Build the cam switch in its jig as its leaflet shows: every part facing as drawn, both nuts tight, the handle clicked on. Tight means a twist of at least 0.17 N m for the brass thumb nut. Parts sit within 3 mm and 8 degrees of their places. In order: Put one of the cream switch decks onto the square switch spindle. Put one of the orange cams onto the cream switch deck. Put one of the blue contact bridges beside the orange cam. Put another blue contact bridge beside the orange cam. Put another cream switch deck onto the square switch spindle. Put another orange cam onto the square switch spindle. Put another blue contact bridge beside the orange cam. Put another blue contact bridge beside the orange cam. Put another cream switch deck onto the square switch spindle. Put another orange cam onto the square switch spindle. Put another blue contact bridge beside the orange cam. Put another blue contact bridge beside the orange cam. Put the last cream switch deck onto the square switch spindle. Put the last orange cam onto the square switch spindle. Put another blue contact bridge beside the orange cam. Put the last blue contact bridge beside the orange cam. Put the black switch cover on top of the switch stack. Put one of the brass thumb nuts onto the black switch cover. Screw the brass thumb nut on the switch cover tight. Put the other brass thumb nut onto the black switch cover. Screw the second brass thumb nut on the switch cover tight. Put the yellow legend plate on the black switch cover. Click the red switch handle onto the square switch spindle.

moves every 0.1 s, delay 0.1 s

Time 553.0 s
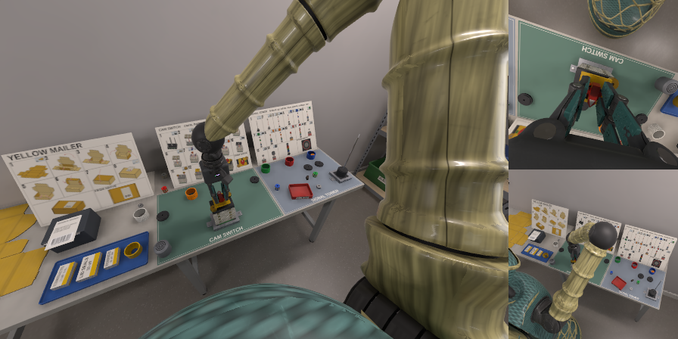C542 R465617348500600500408500460023e551477333

R504468492500500500540e523492487
R508469482500500500540
R511473474500500500540
R511477472500500500538
R510481475e520493484
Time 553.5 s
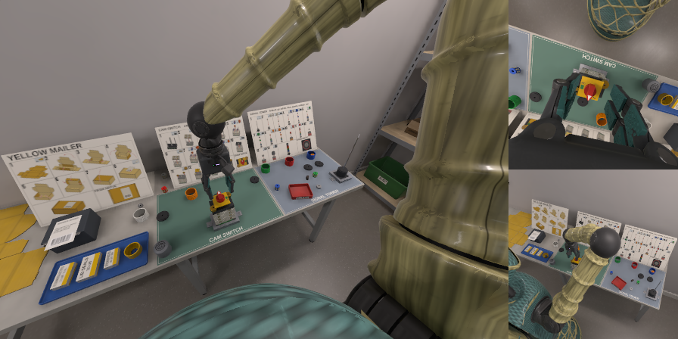C542 R468601341500600501408500460064e562471323

R508487483e516497491
R505492490e510498493
R501496494e504499497
Re501500500
R500500500
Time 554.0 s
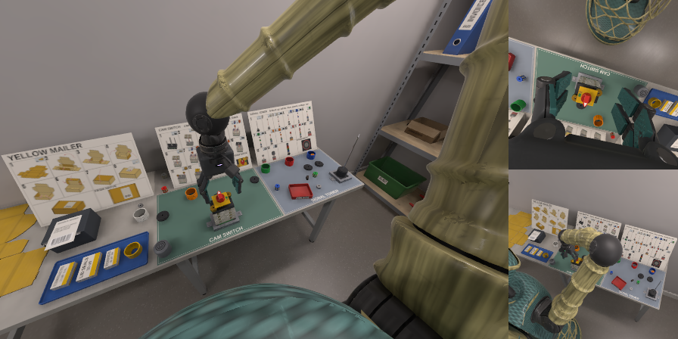C542 R472595332500600501408500460080e570468317

hold
hold
hold
hold
hold
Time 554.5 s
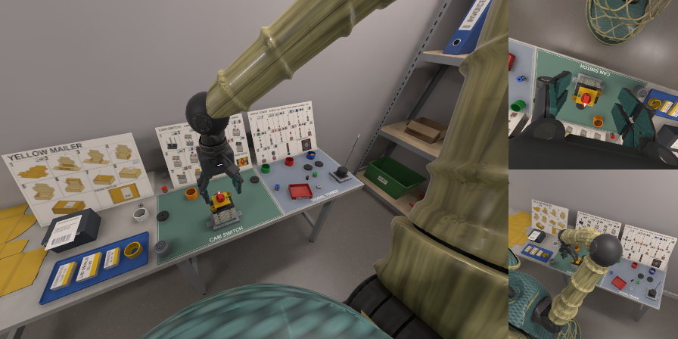C542 R472595332500600500408500460080e570468317

hold
hold
hold
hold
hold
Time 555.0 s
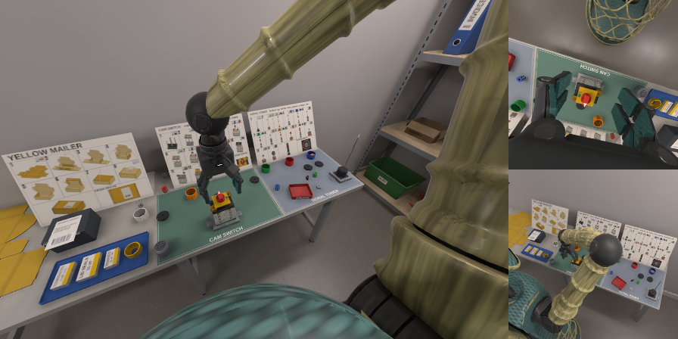C542 R472595332500600500408500460080e570468317

done
